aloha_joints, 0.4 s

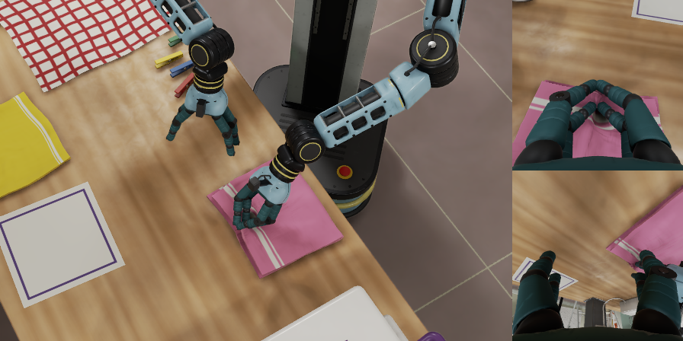R joints 118 42 -125 106 -92 61 155, 539 -184 129, 34 -1 -94, 3 100 0, 112, tips 19 -66 131, 19 66 131, -19 66 131, -19 -66 131. L joints 83 7 -105 59 -110 32 -59, 666 -62 48, 56 -41 -72, -60 -80 0, 0, tips 19 4 132, 19 -7 132, -19 -9 131, -19 7 131. Torso joints 672. Camera 1435 113 1653, -48 -10 -87, -24 97 2
[1.444, 0.127, -1.833, 1.036, -1.922, 0.551, -1.037, 0.00, 0.019, 0.004, 0.132, 0.019, -0.007, 0.132, -0.019, -0.009, 0.131, -0.019, 0.007, 0.131, 2.068, 0.733, -2.180, 1.851, -1.613, 1.059, 2.697, 1.00, 0.019, -0.066, 0.131, 0.019, 0.066, 0.131, -0.019, 0.066, 0.131, -0.019, -0.066, 0.131, 0.672]

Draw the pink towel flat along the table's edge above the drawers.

[1.520, 0.215, -1.818, 1.195, -1.939, 0.614, -0.975, 0.00, 0.019, -0.020, 0.116, 0.019, 0.029, 0.107, -0.019, 0.026, 0.108, -0.019, -0.027, 0.108, 2.067, 0.733, -2.180, 1.851, -1.613, 1.059, 2.697, 1.00, 0.019, -0.066, 0.131, 0.019, 0.066, 0.131, -0.019, 0.066, 0.131, -0.019, -0.066, 0.131, 0.672]
